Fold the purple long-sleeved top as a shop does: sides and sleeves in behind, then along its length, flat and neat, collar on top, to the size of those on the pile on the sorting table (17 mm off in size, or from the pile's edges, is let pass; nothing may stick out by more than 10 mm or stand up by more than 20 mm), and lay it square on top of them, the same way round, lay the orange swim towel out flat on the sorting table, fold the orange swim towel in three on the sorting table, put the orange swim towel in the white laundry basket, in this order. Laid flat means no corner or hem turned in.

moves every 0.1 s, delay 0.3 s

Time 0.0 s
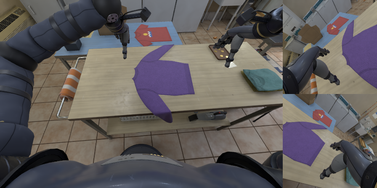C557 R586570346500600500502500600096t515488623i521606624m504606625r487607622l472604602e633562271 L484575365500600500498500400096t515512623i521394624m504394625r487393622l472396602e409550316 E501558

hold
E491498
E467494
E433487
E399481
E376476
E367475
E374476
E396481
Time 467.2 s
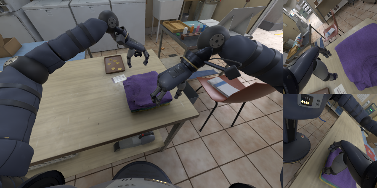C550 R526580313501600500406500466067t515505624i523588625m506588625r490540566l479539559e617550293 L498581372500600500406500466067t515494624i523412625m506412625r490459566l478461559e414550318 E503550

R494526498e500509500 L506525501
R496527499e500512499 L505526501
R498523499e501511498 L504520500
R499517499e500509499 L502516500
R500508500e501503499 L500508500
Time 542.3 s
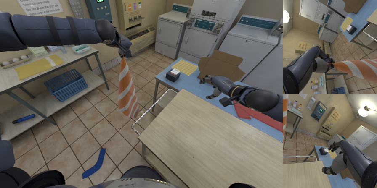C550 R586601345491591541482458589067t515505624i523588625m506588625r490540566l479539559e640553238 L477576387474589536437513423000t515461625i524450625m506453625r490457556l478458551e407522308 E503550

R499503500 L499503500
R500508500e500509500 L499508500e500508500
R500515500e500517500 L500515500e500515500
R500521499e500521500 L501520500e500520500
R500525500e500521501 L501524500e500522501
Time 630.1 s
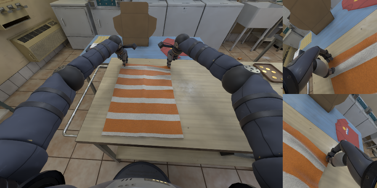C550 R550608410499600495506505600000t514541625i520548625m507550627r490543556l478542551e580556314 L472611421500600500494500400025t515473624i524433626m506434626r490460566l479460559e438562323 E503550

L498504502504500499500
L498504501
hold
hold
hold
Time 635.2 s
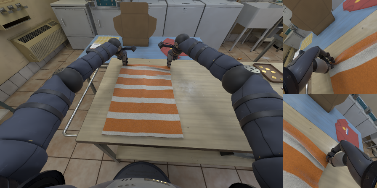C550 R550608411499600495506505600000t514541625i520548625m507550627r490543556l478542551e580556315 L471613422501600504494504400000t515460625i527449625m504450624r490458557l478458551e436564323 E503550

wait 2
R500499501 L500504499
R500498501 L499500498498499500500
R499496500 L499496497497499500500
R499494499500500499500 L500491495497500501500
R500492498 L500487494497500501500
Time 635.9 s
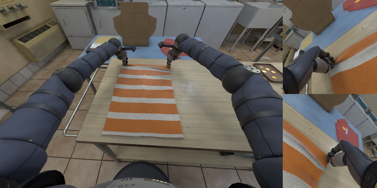C550 R550607410499600495506505600000t514541625i520548625m507550627r490543556l478542551e581556314 L472613421501600503494504400000t515460625i527449625m504450624r490457556l478458551e436564323 E503550

R500492498 L499486493
R499493499 L499487493498500500500
R499494499 L499488492498500500500
R499493499 L500489492498500500500
R501493498 L499490492498500500500
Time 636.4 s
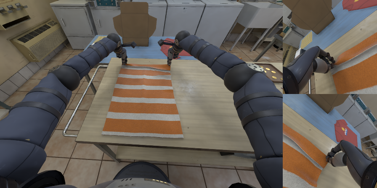C550 R550604410500600495506505600000t514541625i520548625m507550627r490543556l478542551e581554314 L471608419500600499495499400000t515460625i527449625m504450624r490457556l478458551e434562323 E503550

R500494498 L500491493498500500500
R500496499 L500493495498500500500
L500497497
Ri499488494
hold
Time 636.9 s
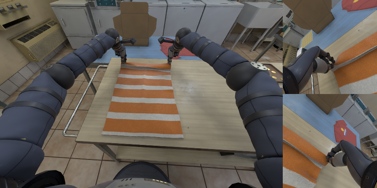C550 R550601409500600495506505600000t514541625i520548625m507550627r490543556l478542551e582553314 L471602414500600495495495400000t515460625i527449625m504450624r490457556l478458551e430560322 E503550

hold
Ri496491496
Ri495492496
Ri494491496
hold
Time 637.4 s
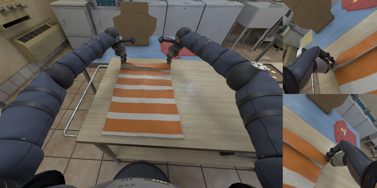C550 R550600409500600495506505600000t515542624i525545624m507550627r490543556l478542551e582553314 L471602414500600494495494400000t515460625i527449625m504450624r490457556l478458551e430559322 E503550

Ri496487494
hold
hold
hold
hold
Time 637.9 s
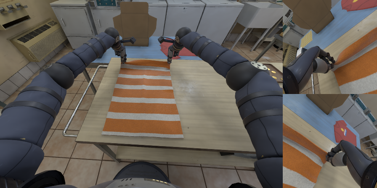C550 R550600409500600495506505600000t517544624i522550626m507548626r490543556l478542551e582553314 L471602414500600494495494400000t515460625i527449625m504450624r490457556l478458551e430559322 E503550

hold
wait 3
R500496498504500500500 L500497498504500500500
R500492495508500500500 L499494496508500500500
R501488491512500500500 L499491493512500499500
R500485489514500499500 L500489491514500499500
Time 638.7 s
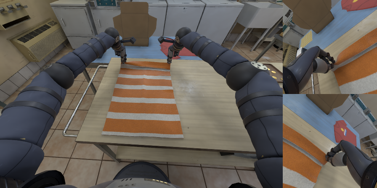C550 R550600409500600495506505600000t517543624i523550626m507548626r490543556l478542551e582553314 L471602414500600494495494400000t515460625i527449625m504450624r490457556l478458551e430559322 E503550

R499485488515500499500 L500489491515500499500e471504489
R499485488516500500500 L499489492516500499500
R500486489516500500500e523498487 L499490492516500499500
R500486489515500499500 L500491491515501499500
R499488491512500499500 L500492493512501499500
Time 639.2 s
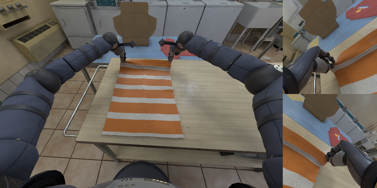C550 R550594406501599517506483598000t517543624i523550626m507548626r490543556l478542551e596552308 L471597411501599516495516401000t516460625i527448625m504450624r490457556l478458551e417562318 E503550

R499493494508500500500 L500494496508500499500
R500496498 L500497498504500500500
R501499500501500500500
hold
hold
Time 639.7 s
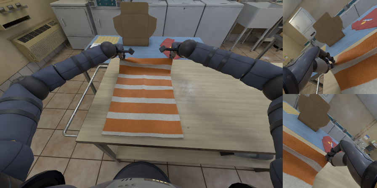C550 R549587402502592540506460591000t517544624i523550626m507548626r490543556l478542551e605553303 L471592408503592539495539408000t516460625i527448625m504449624r490457556l478458551e408565313 E503550

L500500500
B499500500
B492500500
B479500500
B464500500
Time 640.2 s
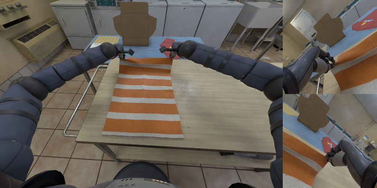C550 R550587402502591541506459591000t517544624i523550626m507548626r490543556l478542551e605553302 L471592408502591540494540409000t516460625i527448625m504449624r490457556l478458551e407566313 E503550

B452500500
B444500500
R500496494 B441500500
B443500500
B450500500
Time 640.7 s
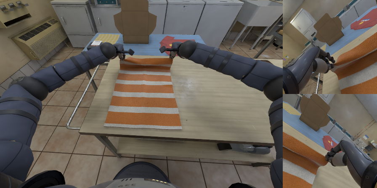C550 R549588401502592540506460591000t517544624i523550626m507548626r490543556l478542551e605553300 L471593407502592540494540408000t516460625i527448625m504449624r490457556l478458551e407565311 E503550

B461500500
B475500500
B489500500
hold
hold
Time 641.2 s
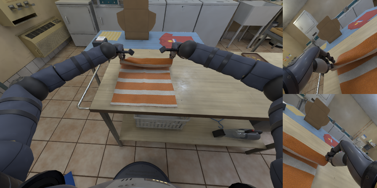C550 R550587402502591541506459591000t517544624i523550626m507548626r490543556l478542551e605553303 L471592408502591541494541409000t516460625i527448625m504449624r490457556l478458551e407566313 E503550

hold
hold
hold
hold
hold
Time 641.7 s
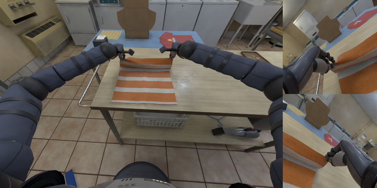C550 R550588401502591540506459591000t517544624i523550626m507548626r490543556l478542551e605553302 L471593408502592540494540409000t516460625i527448625m504449624r490457556l478458551e407565312 E503550

hold
hold
R500503496503500500500 L500502497503500500500
R500508493506500500500 L500506495506500500500
R500513490509500499500 L499510492509500499500
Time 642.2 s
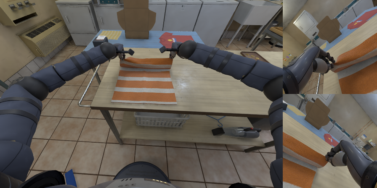C550 R550587402502591541506459591000t517544624i523550626m507548626r490543556l478542551e605553302 L471592408502591540494540409000t516460625i527448625m504449624r490457556l478458551e407566313 E503550

R499515488511500499500 L499512491511500499500
R499517487512500499500 L499513490512500499500
R498517487512500499500 L499513490513500499500
R499517487512500499500 L499513490513500499500t503471486
R499517487512500500500 L500513490512500499500
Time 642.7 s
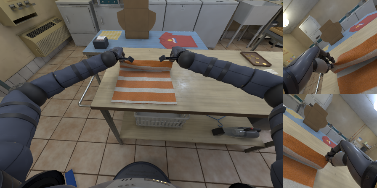C550 R550591399503587550505450587000t517544624i523550626m507548626r490543556l478542551e609559299 L470595406503587549495549413000t516460625i527448626m504449624r490457556l478458551e404571310 E503550

R500514490510500500500e503515493 L500511492510500500500
R500509493507500499500 L499508494507500500500
hold
R499502498501500500500
hold
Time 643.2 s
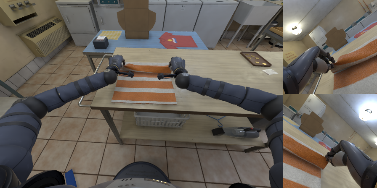C550 R549600392504573568505432573000t516544624i523550626m507548626r490543556l478542551e612570295 L470602401504573568495568427000t516460624i527448626m504449624r490457556l478458551e401582303 E503550

L501500500
hold
hold
hold
hold
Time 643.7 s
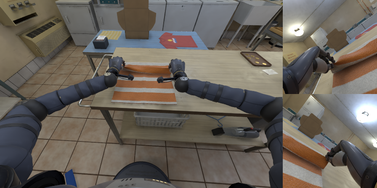C550 R549601391504571571504429571000t516544624i523550626m507548626r490543556l478542551e612571294 L470603401504571570495571429000t516460624i527448626m504449624r490457556l478458551e401583302 E503550

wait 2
R500495502 L500495502e500495503
R500491505 L500491504501499500500e500493504
R501490506 L500490505
R501492506 L500493505
R501498504 L500499504
R500505502 L500506503
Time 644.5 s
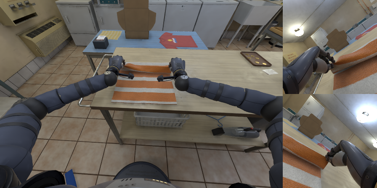C550 R549599392504571571504429570000t516544624i523550626m507548626r490543556l478542551e612570295 L470601402504571571496571430000t516460624i527448626m504449624r490457556l478458551e401582303 E503550

R500509501 L500509502
R500509500500499500500 L500509501
hold
R500502499
R500500500 L500500500
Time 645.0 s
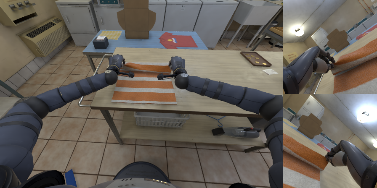C550 R549599394504571571504429571000t516544624i523550626m507548626r490543556l478542551e611570295 L470601404504570571496571430000t516460624i527448626m504449624r490457556l478458551e402582304 E503550

hold
hold
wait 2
R500502496 L500501495
R500504492500501500500 L500502492
R500505489 L499503490
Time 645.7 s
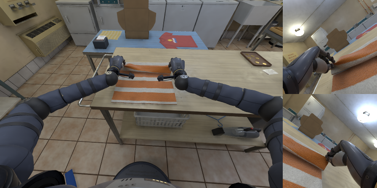C550 R549601394504571571504429571000t516544624i523550626m507548626r490543556l478542551e611571295 L470603404504570571496571430000t516460624i527448626m504449624r490457556l478458551e402583304 E503550

R499504490 L499503491499500499500
R500503494
L500500498
hold
L500500500
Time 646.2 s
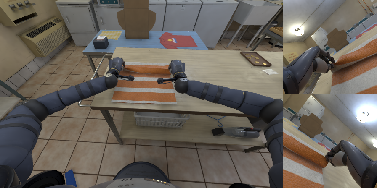C550 R549602391504571571504429571000t516544624i523550626m507548626r490543556l478542551e612573293 L470604400504571571496571429000t516460624i527448626m504449624r490457556l478458551e401584302 E503550

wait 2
Rt501519491i499493497m498493494r500499502l500499501 L500499500t502480491i495508496m502506496r500500501l500501501
R499499499t500499498i501506500m500508499r500496504l500499503 L500498499t500499497i497495499m502493499r500501504l501501503
R499498499t499483500i502516500m500516499r500498508l501498507 L500498499501501501500t499514500i497485500m502483501r500502508l501502507
R499497498t500477502i500516501m501519501r500499505l501499505 L500497498t499517500i498484500m501483501r500501505l500501505
R500497498t499481502i500514500m501515501r500500503 L500497498t499517501i499487500m501487501
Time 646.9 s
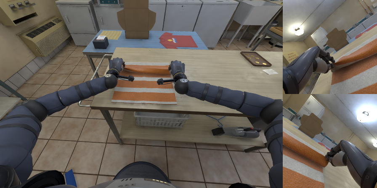C550 R549603390504571570504429571000t515545623i524550626m505548625r490542557l478541551e612573293 L470604400504571570497570429000t516459624i526447626m505448624r490457557l478459551e400584302 E503550

R500497498t500492501i499507500m500508501r500500502l500500502 L500497498t500507501i500495500m500496501r500500502l500500502
Rt500498500i499503499r500500502 L500498498
R500499499m500501500r500500502 Li500501500m500501500r500500502
R500499499r500500502l500500501 Lt500499500r500500501l500500501
Re500496501 L500499500r500501501
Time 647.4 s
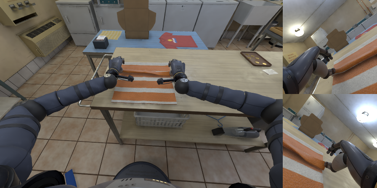C550 R549601389504571571504429571030t515524625i524569626m506569625r490540564l478540558e612572293 L470603399504570571495571430032t515477624i524430625m506430625r490459564l478461558e400583302 E503550

hold
Rl501499501 Lr500501501l501500501
hold
R500500499 L500500499
R499495493498500500500 L499496493498500500500
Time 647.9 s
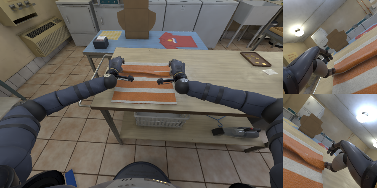C550 R549601389504571571504429571030t515524624i524569625m506570625r490540566l479539560e612571293 L470602399504570571495571430030t515476625i524431625m506431625r490460566l479461559e400583302 E503550

R499490486496500500500 L498490486496500501500
R499485479494500500500 L498484478494500501500e488486498
R499484474492500500500 L498483472492499500500e487483498
R498486473489500500500 L498486470490499500500
R497491475488500500500 L498490471488500501500
R497494477487500501500e504485499 L498492472487500501500
